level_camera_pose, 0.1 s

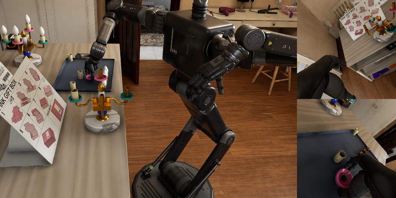R -292 755 1451, 0 100 0, -48 0 88, 49, tips 15 14 125, 24 78 126, 7 79 125, -10 40 61, -21 39 55. L 213 468 817, -1 100 0, 97 1 23, 96, tips 15 12 123, 21 -106 124, 4 -106 125, -13 -107 122, -28 -104 102. Base. Camera 1652, 3 52 85, 100 -5 0
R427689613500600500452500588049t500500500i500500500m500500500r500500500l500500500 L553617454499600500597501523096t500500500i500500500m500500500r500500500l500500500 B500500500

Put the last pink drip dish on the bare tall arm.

R427677612501600500451500587034t501511499i499493499m500495499r500500498l500500498
